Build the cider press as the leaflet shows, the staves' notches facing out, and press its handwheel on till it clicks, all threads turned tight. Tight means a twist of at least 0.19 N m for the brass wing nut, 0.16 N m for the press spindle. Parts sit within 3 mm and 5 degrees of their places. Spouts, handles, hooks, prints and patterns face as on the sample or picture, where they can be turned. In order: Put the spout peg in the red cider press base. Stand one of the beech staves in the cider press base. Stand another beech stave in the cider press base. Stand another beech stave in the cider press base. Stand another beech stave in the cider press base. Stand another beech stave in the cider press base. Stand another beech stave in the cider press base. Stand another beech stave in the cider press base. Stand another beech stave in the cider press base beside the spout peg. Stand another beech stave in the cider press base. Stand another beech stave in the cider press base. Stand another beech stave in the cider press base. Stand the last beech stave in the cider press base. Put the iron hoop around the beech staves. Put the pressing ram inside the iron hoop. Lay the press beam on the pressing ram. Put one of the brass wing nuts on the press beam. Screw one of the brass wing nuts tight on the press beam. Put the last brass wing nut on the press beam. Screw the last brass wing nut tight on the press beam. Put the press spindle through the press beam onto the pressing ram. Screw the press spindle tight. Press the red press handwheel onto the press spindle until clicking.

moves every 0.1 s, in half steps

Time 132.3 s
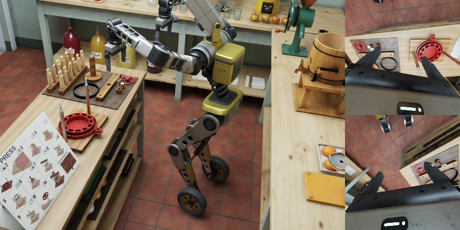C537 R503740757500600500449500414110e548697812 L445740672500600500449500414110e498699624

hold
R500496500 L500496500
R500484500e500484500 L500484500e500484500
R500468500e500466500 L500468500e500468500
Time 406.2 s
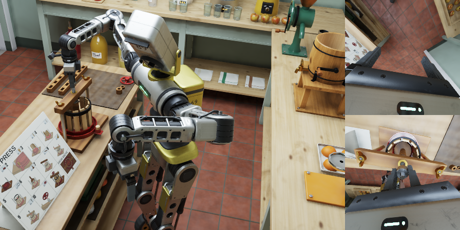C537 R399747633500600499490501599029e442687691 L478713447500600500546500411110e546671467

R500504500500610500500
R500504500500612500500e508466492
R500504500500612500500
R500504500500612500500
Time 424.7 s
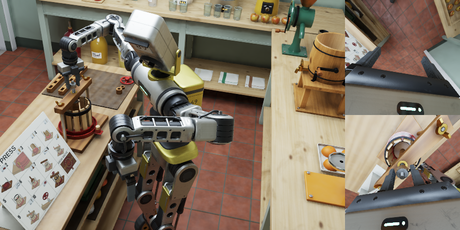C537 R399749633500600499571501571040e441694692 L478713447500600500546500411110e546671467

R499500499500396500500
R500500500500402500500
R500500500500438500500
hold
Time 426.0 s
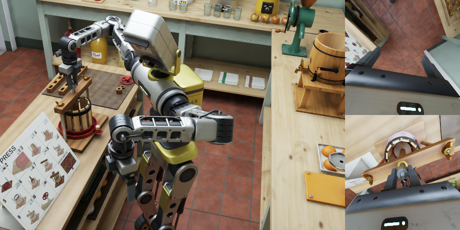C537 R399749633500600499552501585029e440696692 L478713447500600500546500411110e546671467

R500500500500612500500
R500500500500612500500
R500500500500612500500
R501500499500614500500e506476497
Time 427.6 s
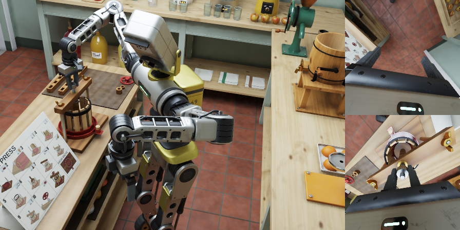C537 R399750633500600501433501426029e443674685 L478713447500600500546500411110e546671467

R499502499500614500500e503458475
R499502499500614500500
R499500499500612500500
R497500500500612500500
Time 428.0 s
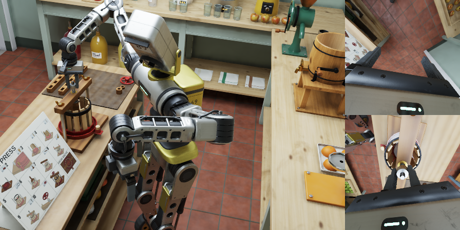C537 R399750633501600500400501501029e444665680 L478713447500600500546500411110e546671467

R497500500500604500500
R497500500500566500500
R499500499500526500500
hold
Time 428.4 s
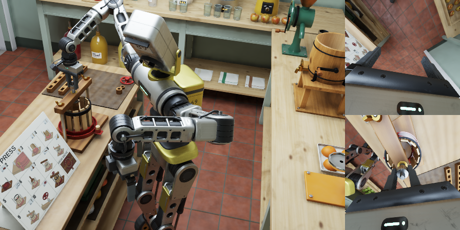C537 R399750633501600500413501549029e444661676 L478713447500600500546500411110e546671467

hold
R500500500500498500511
hold
hold
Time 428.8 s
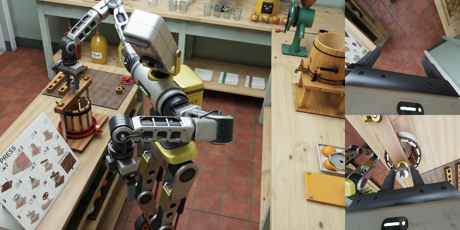C537 R399750633501600500413501549040e444661676 L478713447500600500546500411110e546671467

hold
R499500501500492500500
R500500500500456500500
R500500500500418500500e497526520
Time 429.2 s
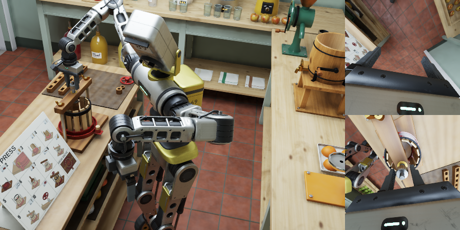C537 R399750633501600500410501544040e444662678 L478713447500600500546500411110e546671467

R501500499500400500500
R501500499500396500500
R500500500500396500500
R500500500500396500500
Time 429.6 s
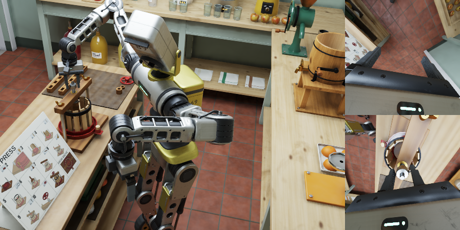C537 R399750633501600500407501463040e443670683 L478713447500600500546500411110e546671467

R500500500501396499500
R501502501501394499500e494528514
R501502501500394500500
R501500501500396500500
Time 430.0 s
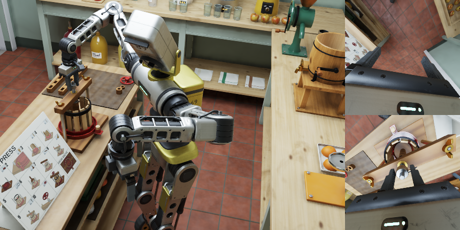C537 R399750633500600501460501408040e442677687 L478713447500600500546500411110e546671467

R500500500500396500500
R500500500500396500500
R500500500500396500500
R501500501500396500500e500520508
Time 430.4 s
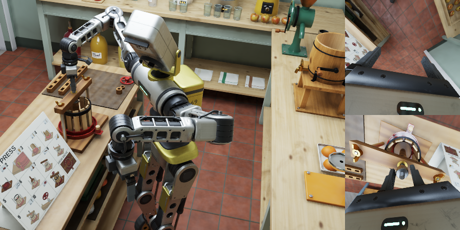C537 R399750633499600500536501407040e442684690 L478713447500600500546500411110e546671467

R501500501500396500500
R499500501501396501500
R499500501501396501500
R500500500501396499500
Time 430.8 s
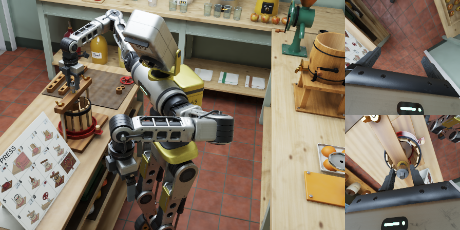C537 R399750633499600500591501458040e442688691 L478713447500600500546500411110e546671467

R500500500500396500500
R499500501500396500500
R500500500500394500500
R500500500500394500500
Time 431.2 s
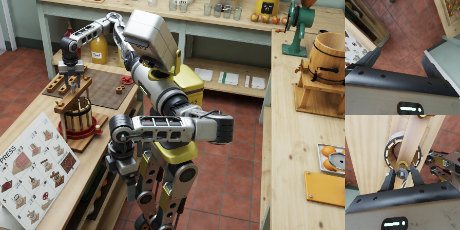C537 R399750633499600499594501534040e441693692 L478713447500600500546500411110e546671467

R499500499500396500500
R497500500500396500500
R499500501501396501500
R500500500501402501500
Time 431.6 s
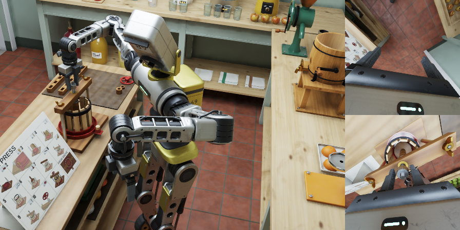C537 R398750633500600499544501590040e441696692 L478713447500600500546500411110e546671467

R501500499500438500500
R500500500500478500500
hold
R500500500500500500460
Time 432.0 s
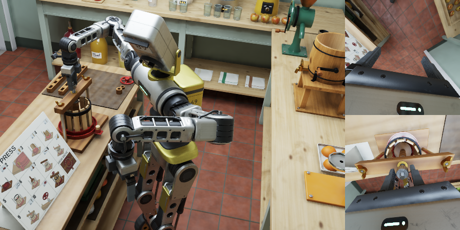C537 R399750633500600499517501598040e440697692 L478713447500600500546500411110e546671467

hold
hold
hold
R500500500500508500500
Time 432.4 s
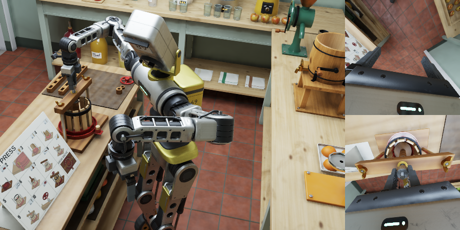C537 R399750633500600499517501598029e440697692 L478713447500600500546500411110e546671467

R500502500500544500500
R501502501500584500500e504484499
R501502501500604500500
R500502500500608500500
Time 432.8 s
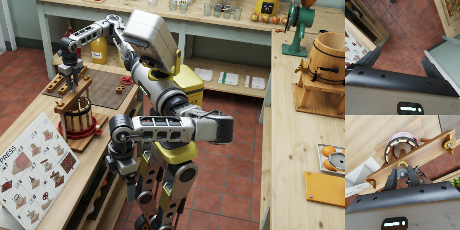C537 R399750633500600499564501577029e441694692 L478713447500600500546500411110e546671467

R501502499500608500500
R501502499500608500500e504480499
R501502499500608500500
R501502499499608501500
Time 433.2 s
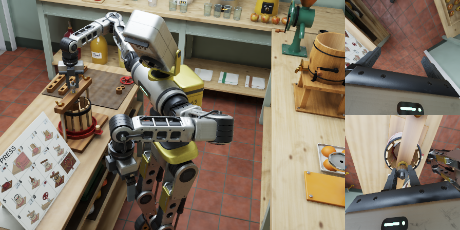C537 R399750633499600500598501518029e441691692 L478713447500600500546500411110e546671467

R501502499499608501500
R501502499499606501500
R500502497499606501500
R500502497499608501500
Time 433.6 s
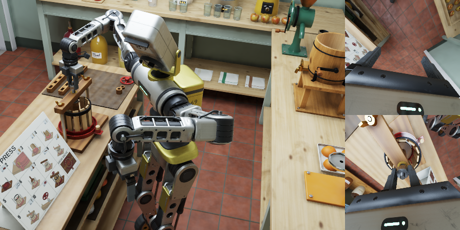C537 R399750633499600500582501442029e442687691 L478713447500600500546500411110e546671467

R500502497499608501500e501472490
R500502497499608501500
R499502499500608503500
R499502499501608501500
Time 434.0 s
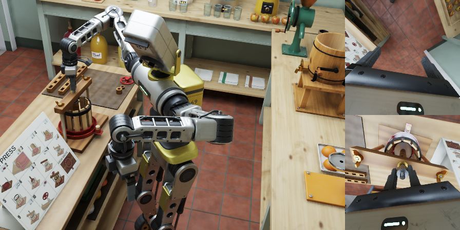C537 R399750633500600501506501400029e442682689 L478713447500600500546500411110e546671467

R499502499501608501500
R499502499501608501500e503464483
R499502499501608501500
R499502499501608501500
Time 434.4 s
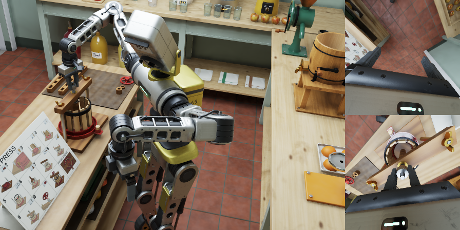C537 R399750633501600501432501427029e443675686 L478713447500600500546500411110e546671467

R497502500501608501500
R497502500501608501500
R497502500501608501500e503460475
R497502500500604500500
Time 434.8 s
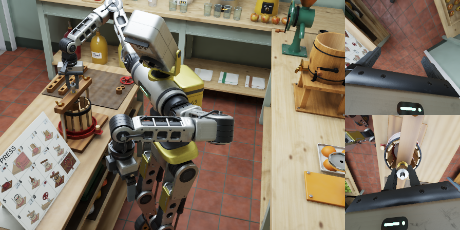C537 R399750633501600500401501487029e443668682 L479713447500600500546500411110e546671467

R497502500500586500500
R499502501500564500500
R499502501501538499500
hold
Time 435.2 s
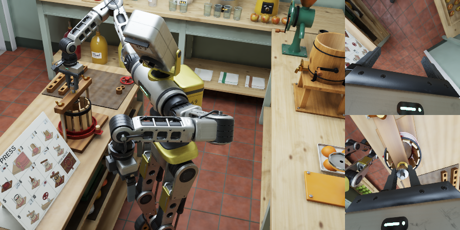C537 R399751633501600500409501541029e444663678 L479713447500600500546500411110e546671467

hold
hold
R499500501500506500516
hold
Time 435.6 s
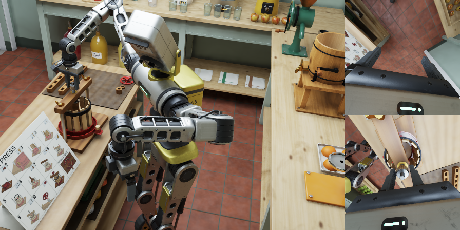C537 R399751633501600500410501543045e444663678 L478713447500600500546500411110e546671467

hold
hold
R501492499
R500480500
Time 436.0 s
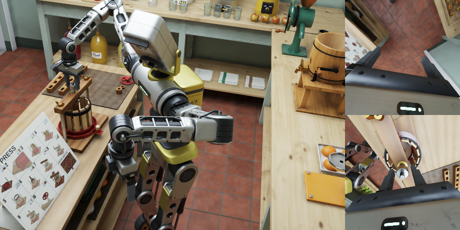C537 R399749633501600500411501545045e444663678 L478713447500600500546500411110e546671467

R501466501
R503458506
R510462524
R520478554500498500500
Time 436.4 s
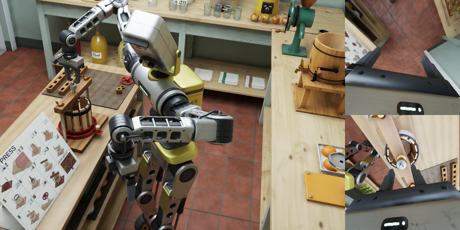C537 R400742636501600500411501545045e450662680 L478713447500600500546500411110e546671467

R531496579e572504530
R540508596500496500500e585502525
R542514602501496499497
R542518602501496499500
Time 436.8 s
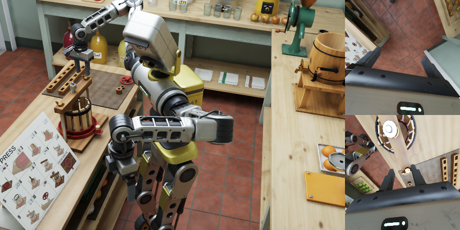C537 R408743657501600500409501542045e467663686 L478713447500600500546500411110e546671467

R541522603501496499500e578526524
R542526605503496500500e575544530
R542528605503496500500e569544524
R541530603501496499500e558528510
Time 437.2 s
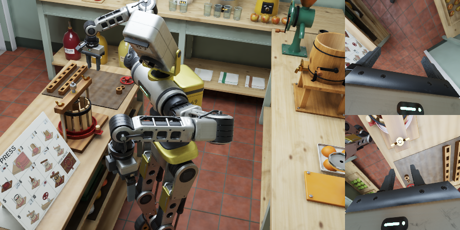C537 R418749678501600500408501540042e483670691 L478713447500600500546500411110e546671467

R541532600501494499500
R541532600
R541534600501496501500
R540538599501496501500
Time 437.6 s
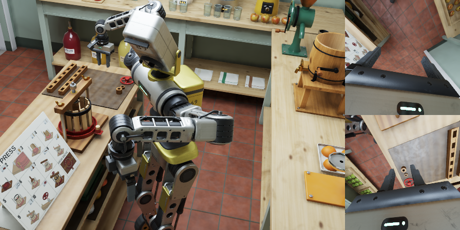C537 R425755697500600500407501537042e492674691 L478713447500600500546500411110e546671467

R538540598501496499500
R537542596501494499500
R538544595e503524511
R538548595501496501500
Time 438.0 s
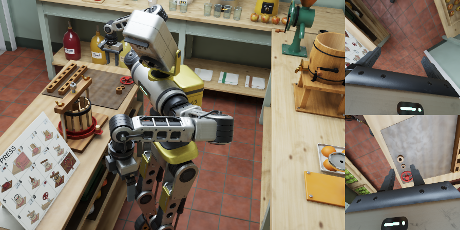C537 R434765718501600500406501534042e494680693 L478713447500600500546500411110e546671467

R537552593501496501500
R535556589501494499500
R535558586
R532564583501496501500
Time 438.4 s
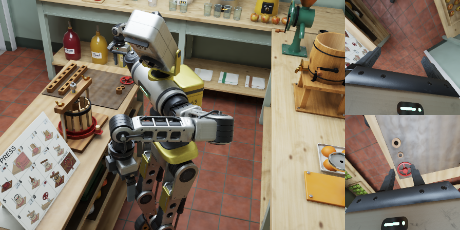C537 R443778740501600500405501530042e492690697 L478713447500600500546500411110e546671467

R531572579501496501500
R527578572500496500500
R521584561501496499500e470586513
R517588545503496500500
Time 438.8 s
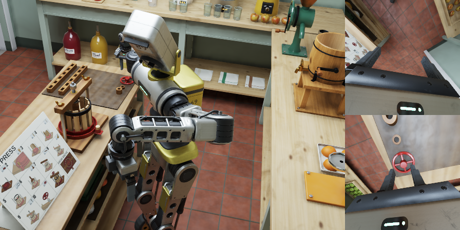C537 R449796754501600500404501527042e486707701 L478713447500600500546500411110e546671467

R510578530
R503554514500498500500
R499530504
R500512500
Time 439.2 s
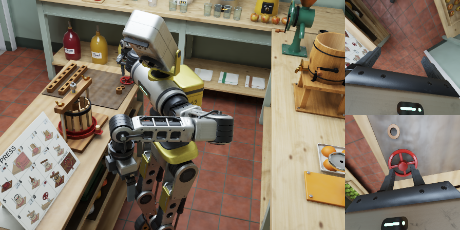C537 R450806757501600500403501526042e481719701 L478713447500600500546500411110e546671467

hold
hold
hold
R497512500501498501500
R496526499e500530494
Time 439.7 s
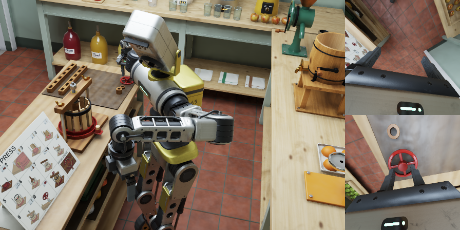C537 R450807757500600501403500525042e481720701 L478713447500600500546500411110e546671467

R499532499499498501500e499540490
R500530500e496538490
R500518500e494522494
hold
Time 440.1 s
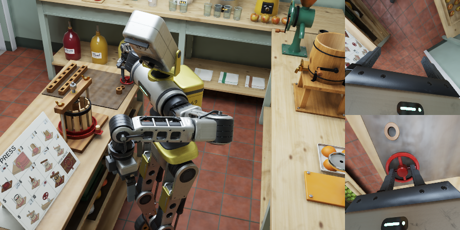C537 R449813757499600500403499524042e480727699 L478713447500600500546500411110e546671467

R500500500
R500500500500500500460
hold
R500500500
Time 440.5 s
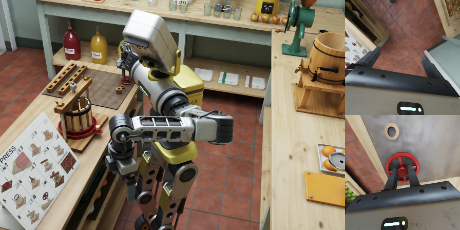C537 R449813757500600500403500524027e480727699 L478713447500600500546500411110e546671467

hold
R500498500
R500488500500498500500
R499470496500496500500
R494446483500488500500
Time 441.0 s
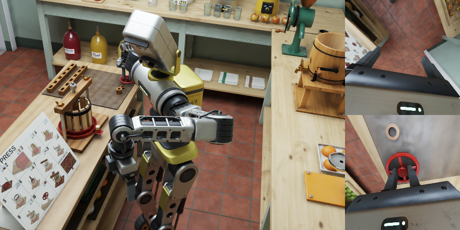C537 R449811757500600500403500523027e482725700 L478713447500600500546500411110e546671467

R489424469500482500500e551438503
R483416455500476500500e557436497
R476416442500474500500e547434496
R472420432500472500500e540438492 Le499498499
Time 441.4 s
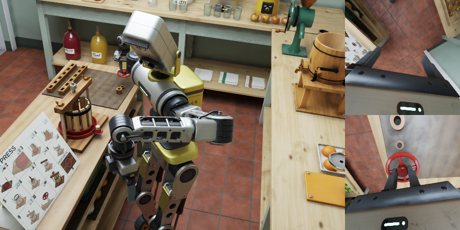C537 R446793747500600501400500507027e493711699 L478713447500600500546500411110e546672467

R470426428500472500500
R469432424499472501500
R469434421497472500500
R468436419497470500500
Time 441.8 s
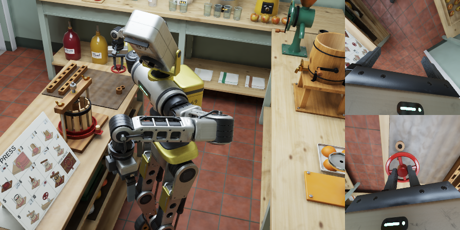C537 R439778731499600501401500486027e499699697 L478713447500600500546500411110e546671467

R466438418500470500500
R465440417500470500500
R466442415497470500500
R465444414497470500500e497496500
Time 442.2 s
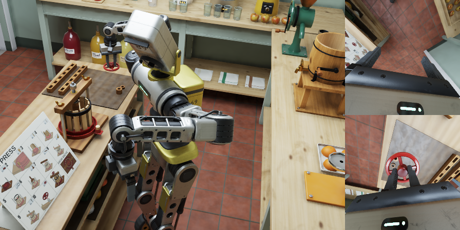C537 R432764713499600501407500464027e500692695 L478713447500600500546500411110e546671467

R465446414500470500500e490504504
R465448414500470500500
R465450414497470500500
R465450411497470500500
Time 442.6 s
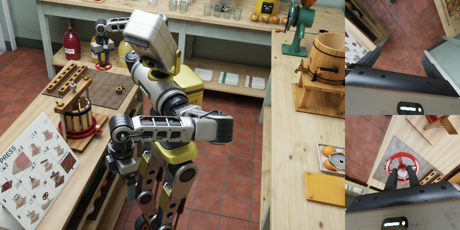C537 R424753695499600500417500444027e496691696 L478713447500600500546500411110e546671467

R463452409500470500500
R463454409500470500500
R463456409500470500500
R462458408500470500500
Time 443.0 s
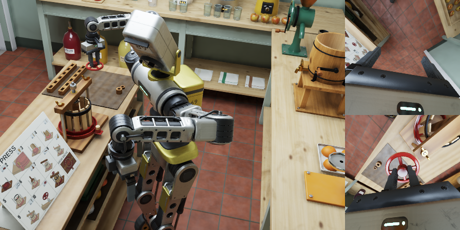C537 R416743675500600501432500426027e485690699 L478713447500600500546500411110e546671467

R460462407497470500500
R462464405497472500500
R462468405500472500500
R460474404500472500500
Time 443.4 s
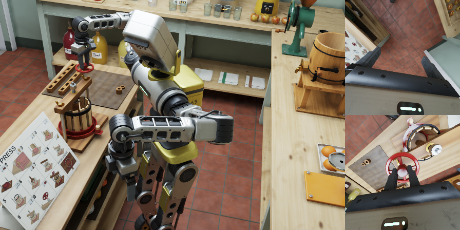C537 R409736658500600500447500415027e464692699 L478713447500600500546500411110e546671467

R460480404499474501500
R463496409499476501500
R469514421499478499500
R479524450499484499500
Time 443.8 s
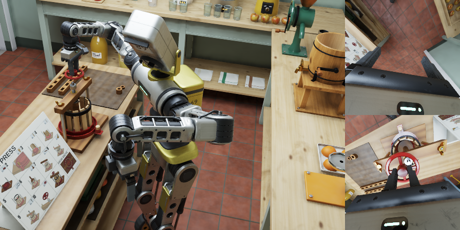C537 R400734636500600500466500406027e437705692 L478713447500600500546500411110e546671467

R492526477500490500500
R500516494
hold
hold
